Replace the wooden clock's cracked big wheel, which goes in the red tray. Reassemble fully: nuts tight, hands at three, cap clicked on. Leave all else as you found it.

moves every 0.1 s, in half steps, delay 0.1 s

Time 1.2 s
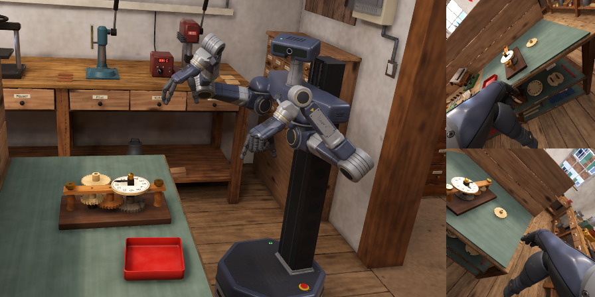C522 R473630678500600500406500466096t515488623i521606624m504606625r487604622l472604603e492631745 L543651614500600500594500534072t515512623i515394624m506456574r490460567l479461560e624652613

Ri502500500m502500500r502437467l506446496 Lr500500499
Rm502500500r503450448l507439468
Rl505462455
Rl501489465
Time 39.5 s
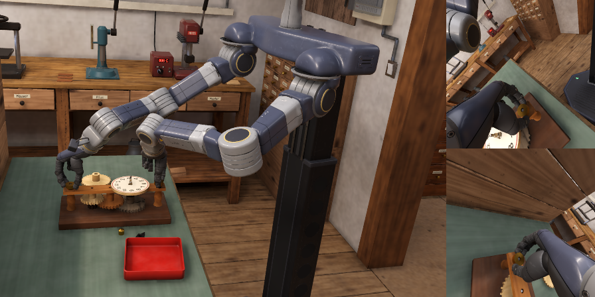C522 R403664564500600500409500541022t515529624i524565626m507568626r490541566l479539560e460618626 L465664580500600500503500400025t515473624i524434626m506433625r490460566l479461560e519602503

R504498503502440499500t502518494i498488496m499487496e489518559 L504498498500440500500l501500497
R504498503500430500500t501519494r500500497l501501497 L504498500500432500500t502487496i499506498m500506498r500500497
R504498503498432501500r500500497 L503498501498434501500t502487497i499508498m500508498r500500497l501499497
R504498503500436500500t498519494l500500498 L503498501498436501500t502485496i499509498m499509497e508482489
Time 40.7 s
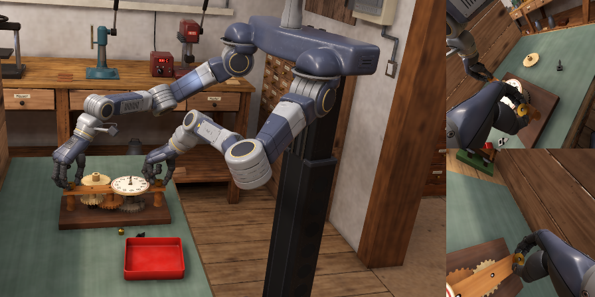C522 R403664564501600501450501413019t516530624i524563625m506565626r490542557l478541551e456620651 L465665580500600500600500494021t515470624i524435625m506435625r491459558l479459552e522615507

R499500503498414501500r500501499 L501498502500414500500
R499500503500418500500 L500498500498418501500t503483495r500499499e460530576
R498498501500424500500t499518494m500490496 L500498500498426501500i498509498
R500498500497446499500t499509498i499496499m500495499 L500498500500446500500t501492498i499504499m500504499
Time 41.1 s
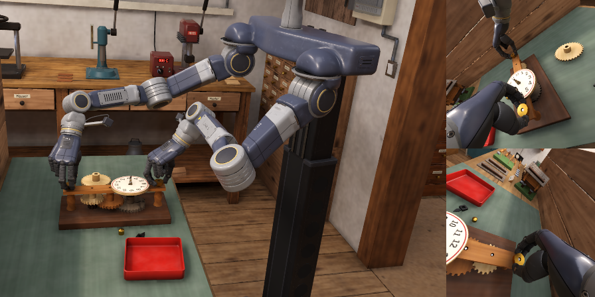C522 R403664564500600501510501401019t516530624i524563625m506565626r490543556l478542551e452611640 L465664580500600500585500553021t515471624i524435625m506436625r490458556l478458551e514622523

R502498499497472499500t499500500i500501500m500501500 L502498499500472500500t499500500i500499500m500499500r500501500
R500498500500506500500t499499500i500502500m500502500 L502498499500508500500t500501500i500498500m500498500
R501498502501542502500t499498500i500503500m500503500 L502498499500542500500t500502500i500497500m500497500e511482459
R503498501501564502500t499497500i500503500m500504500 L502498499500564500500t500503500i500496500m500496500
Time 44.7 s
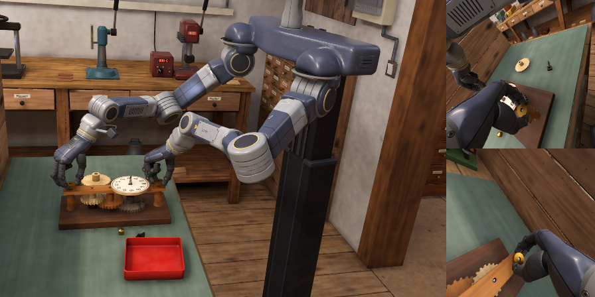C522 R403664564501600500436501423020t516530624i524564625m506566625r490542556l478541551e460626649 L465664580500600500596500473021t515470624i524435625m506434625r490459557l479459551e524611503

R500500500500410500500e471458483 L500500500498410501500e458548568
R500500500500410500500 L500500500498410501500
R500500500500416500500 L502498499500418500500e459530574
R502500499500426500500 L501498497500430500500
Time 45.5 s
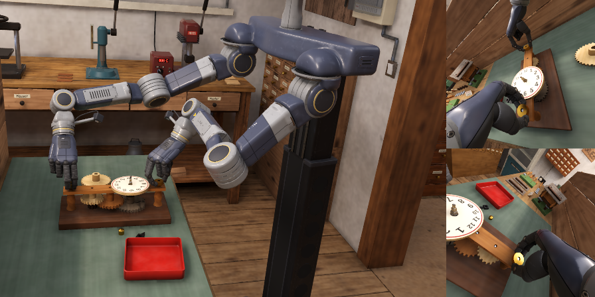C522 R402664564500600500532500405022t517528625i525565626m507566625r490542556l478541551e453609633 L465664581500600500574500567023t515472624i524435625m506434625r490457556l478458551e513623526

R505500502503550501500t499498500i500503500m500504500 L504498498500548500500t500503500i500496500m500496500e516480452
R507500501503570501500t499495500i500505500m500505500r500500501l500500501 L504498498500568500500
R508498498500586500500t499496499i499505499m500502500r500499502l501498503e538570544 L504498498500584500500t499502500i500498500e538464420
R505498497498594501500i499503499m500501500r500499506l501498505e552578514 L504498500500592500500r500501501l500500501
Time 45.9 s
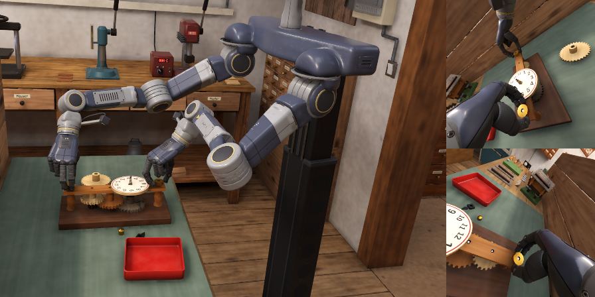C522 R403664565500600501491501400030t516524625i525569626m507570625r490541557l478541551e458622646 L465664580500600500595500533029t515475624i524431625m506430625r490457556l478458551e518618513

R502496499498596501500i499501500l500499503 L504500500500592500500t500502500i500499500r500502504l500502504
R504498498500596500500l500500502 L504500498502592499500l501503504e537442435
R502498499500596500500r500500502l500500502 L502498499502592499500t500501500i500499500r500501507l500501504
R502498499500588500500r500500502 L500498500503584501500l500500502e506420463
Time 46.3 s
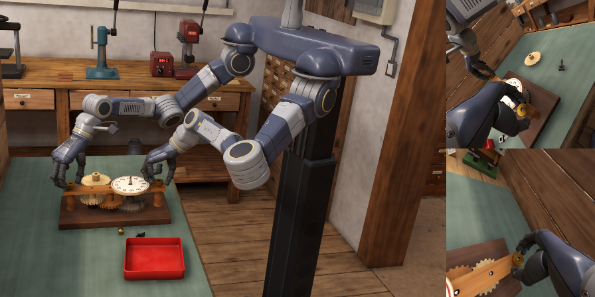C522 R403664564500600500428500431033t516523624i523571625m507571625r490540562l478540555e465632645 L466664580501600499594499465032t515477624i524430625m506430625r490459560l478461554e525605499

R503498501500576500500r500500502 L500498500503574501500r500500504l500500502
R503500501501570502500r500500502l501500502 L500498500501566502500r500500502
R504500500503568501500r500500502 L498498501501564502500r500500502l500500502
R504498498502566499500r500500502 L498498501502564499500
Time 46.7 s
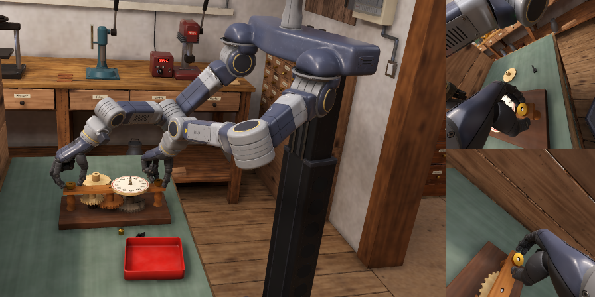C522 R403664564500600500402499481033t516523624i523571625m507571625r490540565l478539558e467631636 L465664580500600499562499421032t515477624i524429625m506430625r490459565l478460557e523594497

R502498499500566500500i500499500l500500501 L501496502502564499500t500499500m500501500l501501503e496552518
R503498501500564500500t499504500i500495500m500495500 L504498504503564501500t500495500i500505500m500505500
R503500501500562500500 L504500503501560502500l501500501
R503500501500546500500i500495500m500495500 L501500502498544501500t500495500i500505500m500505500
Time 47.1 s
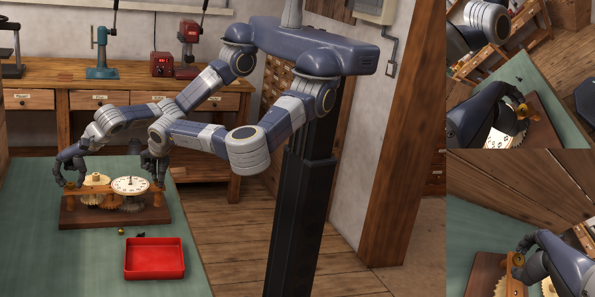C522 R403664564500600500404500529029t515525624i523568625m507568625r490540566l478539559e467625623 L465664580500600501520501402027t515474624i524432625m506432626r490459566l479461560e521603501

R503500501500522500500t500503500i500495500m499500500 L503500501498522501500t500496500i500505500m500499500
R504498503500508500500t500503501i500495500m500501500 L503500501500508500500t500501500i500501500m500501500
Rt500500501i500500499 L503500501500504500500t500495498i499502499m500504498r500500499
R503498501500482500500t500503499i499497499m500497499r500500499 L503500501500482500500t501490497i499504498m500507497r500500497l500500497
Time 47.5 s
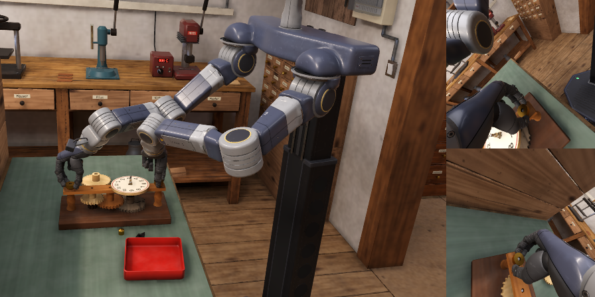C522 R403664564500600500411500545024t515527625i524565626m506568625r490540566l478539559e467623620 L465664580500600500504500400024t515472625i524434626m506433626r490459566l479461559e520603503

R503500501500450500500t501509497i499493498m500493498r500500497l501500498 L503500501500450500500t500492498i499504499m500505498
R504498503500430500500t501513496i499491498m500492498 L503498501500432500500t501491498i499504499r500500497
R504498503500428500500t500508498i500495499m500496499r500500497l501501497 L503498501498430501500t501491498m500505499r500500497l501499498
R504498503500430500500t500509497i499494498m500495498r500500497e497520557 L502498499498432501500l501499498
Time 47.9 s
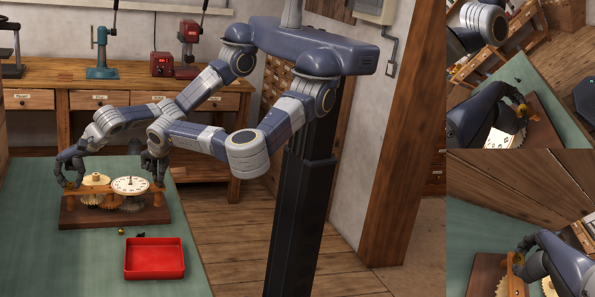C522 R403664564500600500400500509021t516529624i524565625m506566625r490540564l479539557e467630631 L465664580500600500539500408022t515471624i524435625m506434625r490460563l479461556e525601498

R503498501500430500500t500511497i499493498r500500497l500500498 L503500501500432500500t501492498r500500497l500499498e510498493
R501498502500430500500i499492498m500494498r500500497l500500498 L503500501502432499500
R501498502500430500500r500500497l500500498 L503498501500430500500r500500497l500500498
R501498502499428498500t500512497l500501498 L503500501500428500500t501490498i499506499m500507498
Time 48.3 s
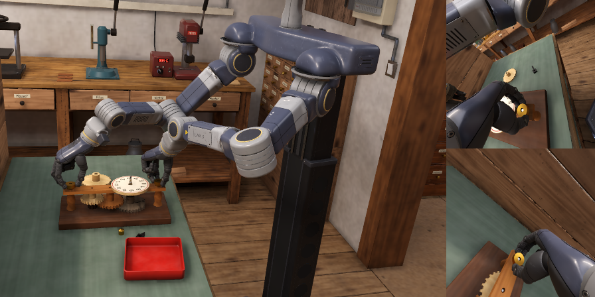C522 R403664564500600501409500458021t516528624i524564625m507565625r490540560l479540554e467632641 L465664580500600500579500438021t515470624i524434625m506433626r490460559l479459554e527604498

R501498502499418498500r500501497l500501498 L501500502500420500500t501489497m499508497r500499498l500499498
R501498502500408500500 L500498500500410500500t501488497l500499498e475562553
R502500504498404501500 L500500500498404501500i499506498r499499499
R503500501500402500500r500501499l500501499 L500500500498402501500r499499499e453546580
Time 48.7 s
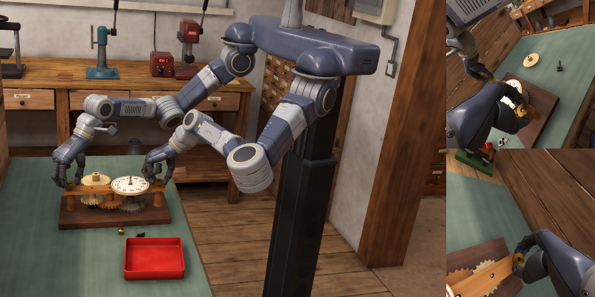C522 R403664564500600501452501412021t515528624i524564625m507565625r490541557l478541552e462628645 L465664580500600501600500496021t515470624i524435625m506434625r491459557l478459552e523618509

R501500502500404500500e457430463 L502498499500406500500t501492498i500504499m500505499
R501500502500414500500 L502498499500416500500t501490497m500505498r500499499
R503498501500430500500t500509498i499496499m500497499 L502498499497432499500t501492498i500503499m500504498
R504498498500458500500t499502500i500498500m500499500 L504498498497458499500t500498500i499501500m500501500
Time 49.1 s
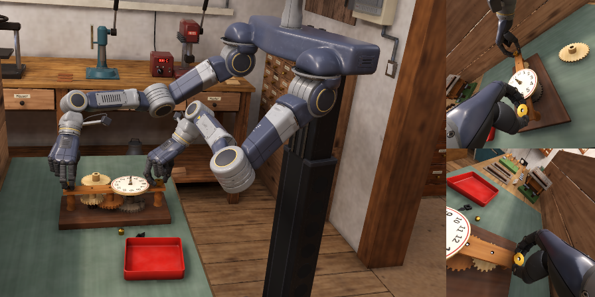C522 R403664564500600500516500401021t516528624i524564625m507565625r490542556l478542551e455614636 L465664580500600501582500558021t515471624i524435625m506434625r490458556l478459551e515625525

R504498498500488500500t499499500i500501500m500501500 L504498498500488500500t500501500i499499500m500499500r500501500
R504498500502522499500t499498500i500502500m500503500 L502498499500524500500t500502500i499498500m500498500e506488472
R505498502502550499500t500497500i500503500m500504500 L504498498500552500500t500503500i500497500m500497500
R509500500500574500500t500497500i500503500m500504500e534574546 L504498498500574500500t500503500i500496500m500496500e528474427
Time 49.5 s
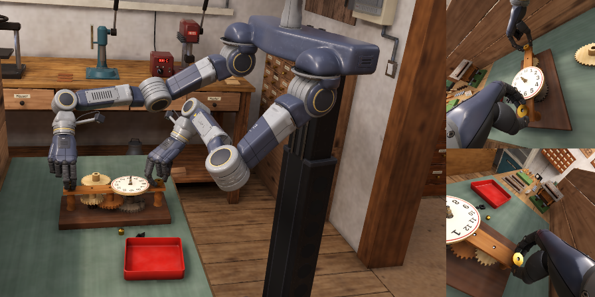C522 R402664564500600500515500401026t515526624i525566626m507567625r490542556l478542551e456617639 L465664580500600500582500557026t515474624i523434625m506433625r490459556l478459551e516623522

R508498498500590500500i500504500r500499501l500499501e556588519 L504498500500590500500
R503498501500600500500m500502500r500500503e560576499 L504500500500598500500i500499500
R502498499501604502500i499502500r500499504l500499503 L504500498500600500500t500501500r500501502l500500502
R502498499501600502500r500499507l501498506 L504498498503598501500t500501500i500499500r500501506l500501503e536436433
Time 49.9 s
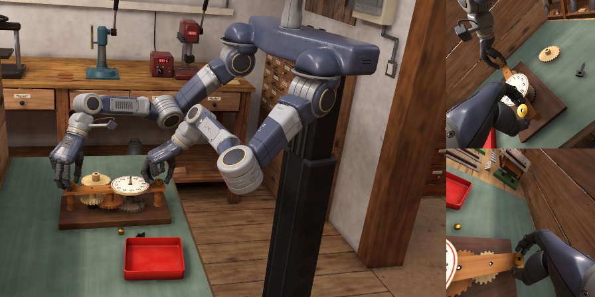C522 R403664565501600500449500414032t515523624i525570626m507570625r490541558l478541552e468633641 L465664580500600499600500494031t515476624i523430625m506429625r490459556l478459551e525614505

R503496496501588502500 L502498499503588501500r500501505
R502498499501578502500r500500504l500500503 L500498500502578499500t500501500l501502503
R503500501500574500500l500500502 L500498500502572499500r500500502l501501503
R503500501500572500500r500500502 L500498500501570502500m501500500r500500502l501501503
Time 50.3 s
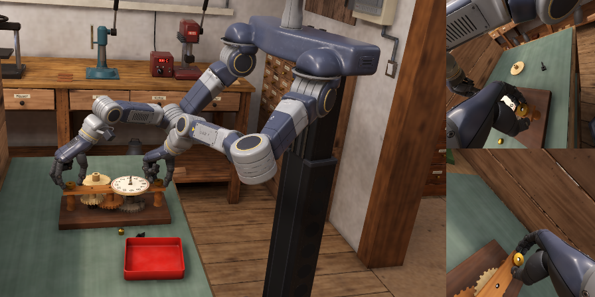C522 R403664564500600500408500461032t515523624i524571626m507571625r490540565l478540558e471636636 L466664580501600499577499436033t515477624i523429625m506429625r490460562l479460555e526600497

R502498499500570500500 L498498501501568502500r500500502l500501503
R504498498500568500500 L499498503502566499500r500500502l500500502
R502498499502568499500t500505500i500494500m500495500 L502496504502568499500t500495500i500505500m500505500r500500503l500500502
R503498501502570499500 L504498503501570502500r500500502
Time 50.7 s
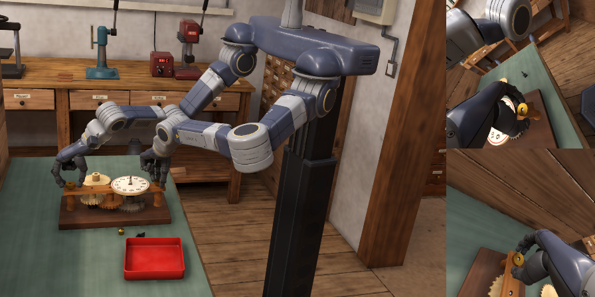C522 R403664564500600499401500513032t515523624i524570626m507571625r490540566l478539559e471631624 L465664580500600500536499407033t515477624i523429625m507429625r490460565l479461558e523600499

R503498501501554502500t500505500i500494500m500495500 L502500504501554502500t500495500i500505500m500505500
R504498500501526502500t500504500i500499499m500501500 L504500503500526500500t500496500i501500500m500501500
Rt500501500i500497499m500499500 L503500501500508500500t500498500m500499500
Rt501505499i499495499m499497499r500500499 Lt500495499i500503499m500503499r500500499
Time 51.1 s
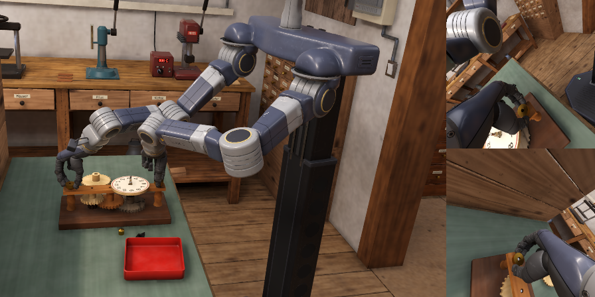C522 R403664564500600500410500543024t515528625i524567626m507568625r490540566l478539559e470626618 L465664580500600500505500400024t515472625i524433626m506433626r490460566l479461559e520603503

Rt501510497i499491498m499493498r500500497l501500498 Lt501491498i499506499m500507498r500500497l500499498
Rt501513496i498490497m499492497 Lt501489496i499507498m500508497l501500497
R501500502500484500500r500500497l501501497 L503498501500484500500t501489497r500500497l501499497e504492494
R501498502500456500500t502513497i498490498m500493498r500500497 L504498500498456501500t501487497i499507499m499507498r500500497l501499498
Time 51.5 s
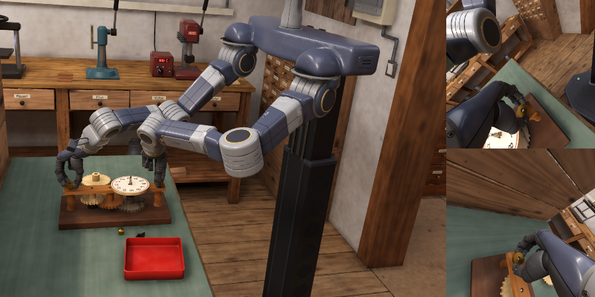C522 R403664564500600501409500542021t515530624i524565626m506566625r491540564l479539557e470627619 L465664580500600501506501400021t515471624i524435625m507435625r490460563l479461557e520603502

R504498503499438498500t502513496l500500498 L504498500498438501500t502487497r500500497l500500498
R504498503498432501500m500495498r500500497l500500498e499530556 L502498499500434500500t503486496i498507498m500508497r500500497l500500498e516468478
R503500501500432500500i499490497l500500498 L502500499500434500500m500508497r500500497l500500498e511476486
R503500501500434500500t500513496r500500497l500501498 L503500501500434500500l500499498
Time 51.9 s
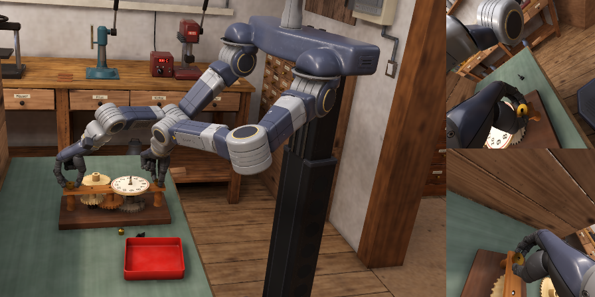C522 R403664564500600500400500498021t516529624i524565626m506565625r491540560l479540554e471634631 L465664580500600500549500413021t515470624i524434626m506435625r490460560l479460554e524597497

R503500501500434500500 L504500500500434500500t502487496i499508498r500499498l500499498
R503498501500432500500r499501498l500501498 L503500501500432500500
R501498502500430500500 L503500501500432500500
R501500502500422500500 L503498501500422500500r499499499l500499499
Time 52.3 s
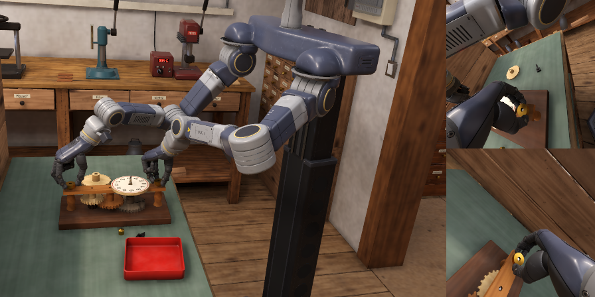C522 R403664564500600500414500449021t515529624i524565626m506565625r490541558l479541552e471636639 L465664580500600500584500446020t515470624i525435625m506435625r491459558l479459552e526603498

R503500501500410500500t501514496r500501499l500501499 L503498501500410500500
R501500502499400498500 L501500502500402500500e464566567
R503500501499398498500 L501498502500400500500i498508498r500499499
R503500501500400500500m501496499r500502499e447426475 L501498502498400501500e448542589
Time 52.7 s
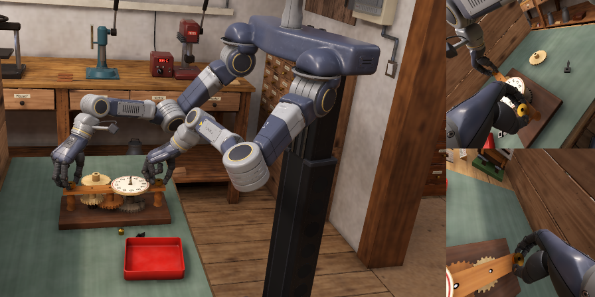C522 R403664564500600500465500406021t515529624i524564626m506564624r490541557l478542551e463628640 L465664580500600501599500510020t515470624i525435625m506436625r490459557l478458551e520618511

R503500501500410500500 L501500502497412499500
R503500501500426500500t500511497i499493498m500497499r500501500 L503498501499428498500t501490497i499505498m500505498r500499500
R504498500498454501500t500503499i500498499m499499499r500499500 L504498500499454498500t501496499i500501499m500501499r500499500
Rt500499500i500501500m499500500 L502498499499484498500t501500500i500499500m500499500r500501500
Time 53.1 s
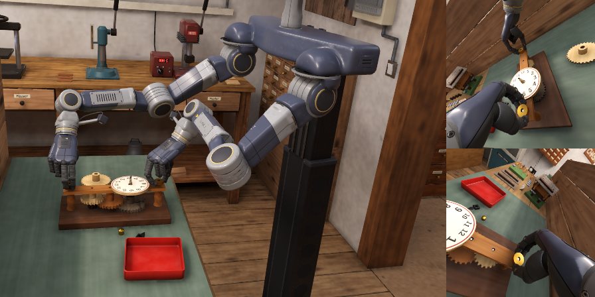C522 R403664564500600500524500403021t515529624i524565626m506565625r490543556l478542551e455613632 L465664580500600501576500564021t514471624i524435625m506436625r490458556l478458551e513623526

R503498501501520502500t500498500i500502500m500502500r500499500 L502498499500520500500t500502500i500498500m500498500r500501500e503488479
R504498500503550501500t500497500i500503500m500504500 L503498501498548501500t501503500i500497500m500497500
R506498499500572500500t500496500i500504500m500505500 L504498500500572500500t500503500i500495500m500496500
R506498499500588500500m500502500e555580520 L504498498500588500500t500504500m500496500r500500503l501502502e541464417
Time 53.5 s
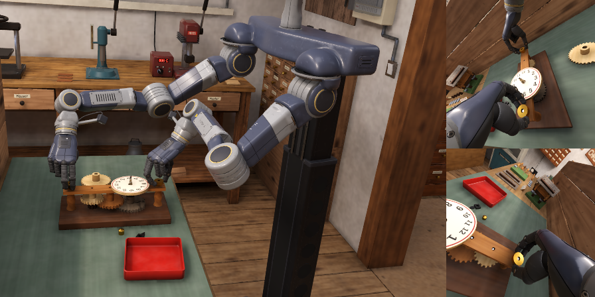C522 R403664564500600501503501400027t515525624i524568626m506567624r490542556l478542551e460623639 L465664580500600500588500547027t515474624i525432625m506433625r490458556l478458551e517620517

R504498500500600500500i500503500m500501500r500499502l500499502 L504500498500596500500t500503500r500501504l501503503
R502498499500604500500m500501500r500499506l500499503 L504500498500600500500i499500500r500501507l500502506e545444421
R502498499499600503500i499501500l501498505e538534483 L504498500502600499500
R502498499499588503500m501501501l500499503 L503498501502588499500r500500504l500500503
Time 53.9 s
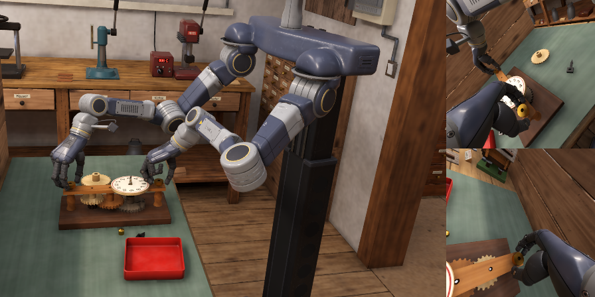C522 R403664564500600500435500424032t515523624i524571626m506570625r490541560l478541553e471636638 L465664580500600499597500477033t514477624i524429625m506429625r490460562l478461556e525608501

R503500501500578500500r500500502l501498503 L500498500502576499500l501500502
R502498499500572500500r500500502l501498503 L500498500502570499500r500500502
R502500499500570500500l501499503 L500498500501566502500l500500502
R502498499500568500500r500500502 L500498500501564502500l500500501
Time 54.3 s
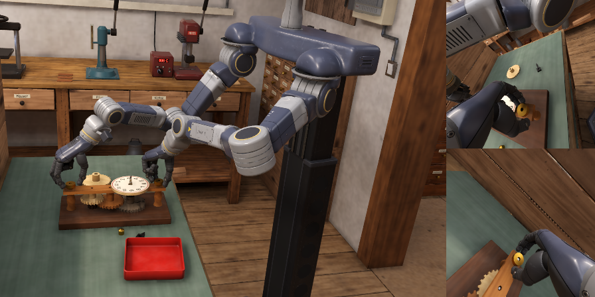C522 R403664564500600499404500472033t515523624i523571626m507571625r490540564l479539558e474636631 L465664580500600499569499428033t514477624i524429625m506429625r490460565l479461559e524596497

R503498501502566499500r500500502 L500498500500564500500
R503498501502564499500t500504501i500494500m500495500l500500501 L499498503502564499500t501495500i500504500m501505500
R503498501500566500500 L502500504502568499500
R503500501501562502500t500505500i500494500m500494500 L502500504501564502500i500504500m500505500
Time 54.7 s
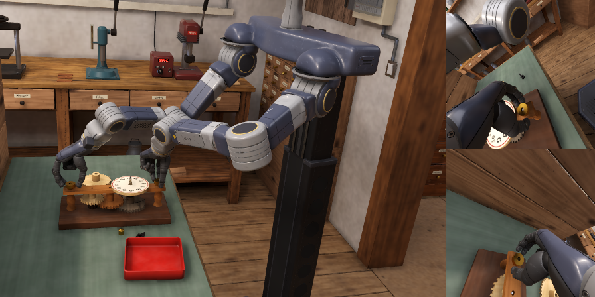C522 R403664564500600500402500521028t515525625i523568626m507568626r490540566l479539559e473630621 L465664580500600500529500404029t515475624i524431625m506432625r490460566l479461559e522600500

R503500501501540502500t500506500i500499500m500499500 L504500503501540502500t500496500i500499500m499500500
R504500500500516500500t500506499 L504500503500516500500i500499500m500499500
R505498502500504500500t501503499i500496499m500496499 Lt500499500i500501500m500501500
R504498503500496500500t501507497i499492498m499493497r500500498l500501498 L503498501500496500500t500495499i500504500m500504499r500500498l500500498
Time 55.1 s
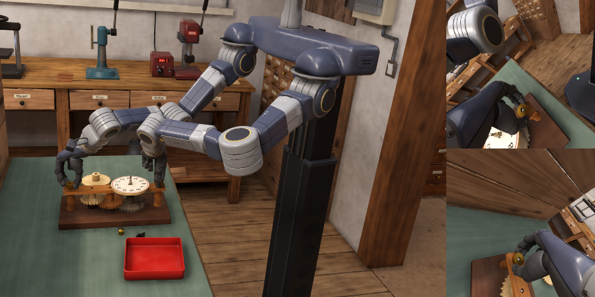C522 R403664564500600500411500545023t515529625i524567626m507568626r490540566l479539560e472627616 L465664580500600500504500400025t515472624i524432625m506433625r490460566l479461559e519602503

R501500502500466500500t502512496i499489497m499490496r500500497l501500497 L503498501500468500500r500500497l501500497
R503498501500438500500t501513496l501500497e500536554 L503500501498440501500t501494499i500504500m500505499
R504496503500430500500i499492498m500493498r500500497l501500497 L503498501498430501500t502493498i499504499r500500497l501499497
R503498501500430500500r500500497 L504498500500432500500t502492498i499505499m500505499r500500497
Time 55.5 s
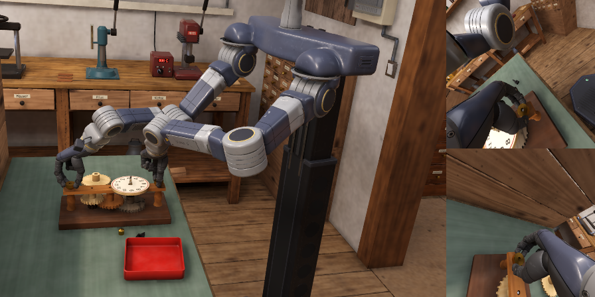C522 R403664564500600501401500516020t516529624i524564625m506565625r490540563l479539557e473633625 L465664580500600500533500405022t514471624i524434626m506435625r490460563l479461557e524599498

R503498501500432500500l500500498 L504500500500434500500t502490497i499505498m500505498l500500498e510484488
R503498501497432499500t500511497i498493498m501494498r499500497l500500498 L505500502500434500500i499506498m500506498r500500497l500500498
R503498501499432498500t499509498i498494498m501495498l500500498 L504500503500432500500t503489497l500500498
R503498501500432500500r500501497l500501498 L504498503500432500500t503488496i499507498m500507497r500499497l500499498
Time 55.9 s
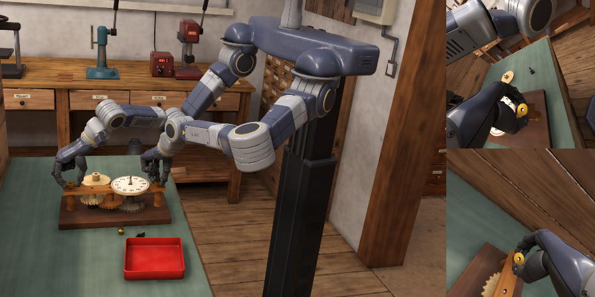C522 R403664564500600500406500466020t516529624i524565626m506565625r490540559l479539554e473637634 L465664580500600500574500432021t514470624i524434625m506435625r490460559l479460554e525599497

R503498501500428500500r500501498 L504498503500428500500l500499498
R504498503500414500500l500501499 L504498503500416500500
R504498503500402500500 L502498504500404500500t503488497r499499499l500499499
R502498504500396500500t501511497r500501499l500501499 L502498504500398500500e455558579
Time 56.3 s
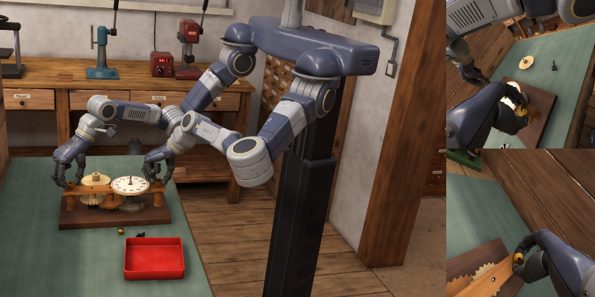C522 R403664564500600501442501419021t515529624i524564625m506565625r490541557l479540552e468634638 L465664580500600500599500484021t515471624i524434625m506436625r491459557l479459552e523614505

R503498501499394498500t501513497i499493498m500494498e441426485 L501498502498396501500
R501498502499404498500t501514496i499492498r500501499l500501499 L501498502498404501500m500506498r500499499
R501498502498420501500t500513496i499493498 L501498502497418499500t503488497i499505499m500505499
R504498500498446501500t500505499i499497499m500497499 L503498501499446498500t501494499i500502500m500502500e476514555
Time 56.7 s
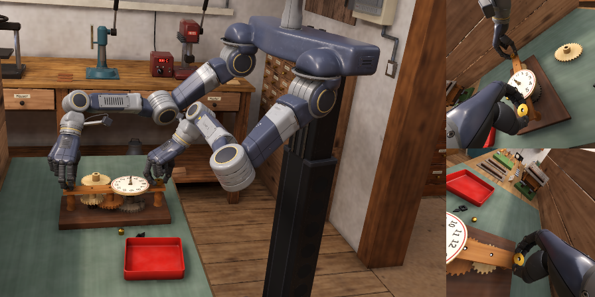C522 R403664564500600501511501401020t516529624i524565625m506565625r490542556l478542551e457618633 L465664580499600501585500553021t514471624i524435625m506436625r490458556l478459551e514623523

R504496500498474501500t499499500i499500500m500501500l500499500 L503498501499474498500t501500500i500499500m500499500r500501500
R503498501500510500500t499498500i500502500m500502500 L503498501499510498500t500502500i500498500m500498500
R503498501500542500500t499497500i500503500m500503500 L503498501498542501500t501503500i500497500m500497500
R505498502500566500500t500496500i500504500m500504500 L503498501500564500500t501503500i500496500m500497500e525476438
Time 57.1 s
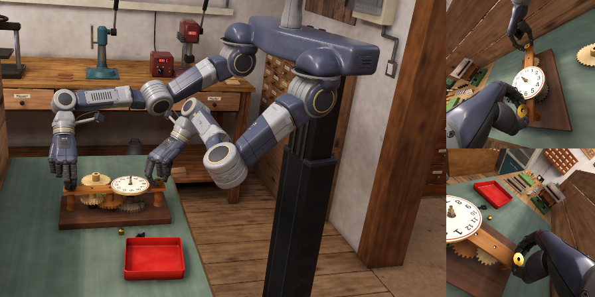C522 R402664564500600500519500402025t515527624i524567626m506566625r490542556l478541551e458619634 L465664580500600500580500560025t514474624i524434625m506434625r490458556l478459551e514622522

R506498499500586500500e556582521 L504498498499584498500
R505498497500600500500t500498500m500503500r500499504l501500503e565578501 L504500498499598498500i500499500m500499499
R504498498500608500500i500501500l501499503 L505500497500604500500t500501500i500499500m500498500r500501502l500501503
R502498499501606502500i500501500r500499507l501499506 L505498497500604500500m500498500r500501506e541434426
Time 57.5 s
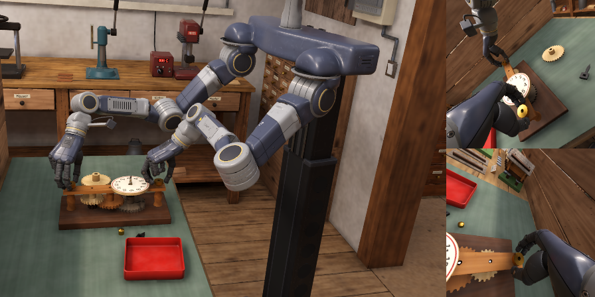C522 R403664564501600500455500411032t515523624i524570626m506570625r490541558l478541553e470635637 L465664580500600499600500499030t515476624i524430625m506432625r490459556l478459551e523613505

R502498499501594502500r500499505 L504498498502592499500l501502504
R502498499501580502500r500499505l500499504 L500500500502578499500m500499500l501501504
R503500501500572500500r500500502l500500502 L498500501502570499500r500500502l501501504
R501500502500570500500r500500502l500500502 L497498499503566501500r500500502l500500503
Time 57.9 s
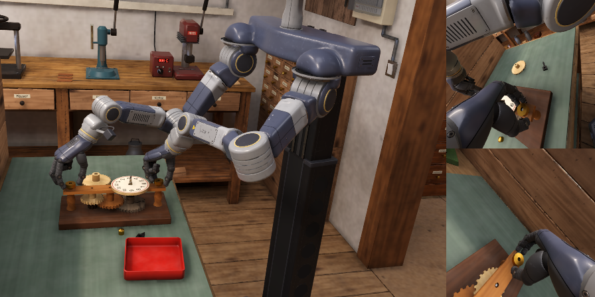C522 R403664564500600500409500458033t515523624i524571626m506571625r490540565l479539558e475638632 L466664580500600499579499438032t514476624i524430625m506430625r490460562l479461556e525599497

R503498501500568500500 L500498500501566502500r500500502
R503498501500568500500 L500498500500566500500r500500502l500500502
R502498499500568500500t500505500i500494500m500495500 L501496502502566499500t501496500i500505500m500505500r500500502
R502500499502568499500 L502498504502568499500
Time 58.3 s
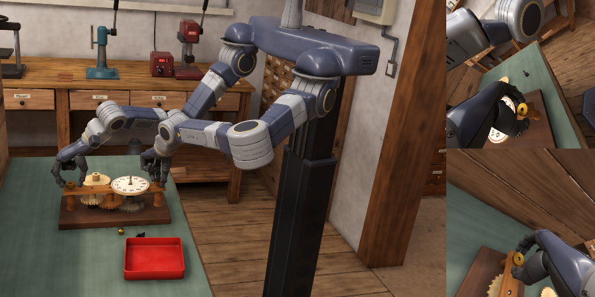C522 R403664564500600499400500509032t515523624i524571626m506571625r490540566l478539560e475633622 L465664579500600499540499409032t514476624i524430625m506430625r490460565l479461559e523598498

R503500501501562502500i500494500m500495500 L502500504501564502500t500496500i500505500m500505500
R503498501501538502500t500504500i500494500m500499500 L504500503500540500500t500496500i500499500m500499500
R503498501500516500500t500504500i500499500 L504500503500516500500
Rt500501500i499498499m500498499 L503500501498506501500t500497499i499503499m500503499l500500499
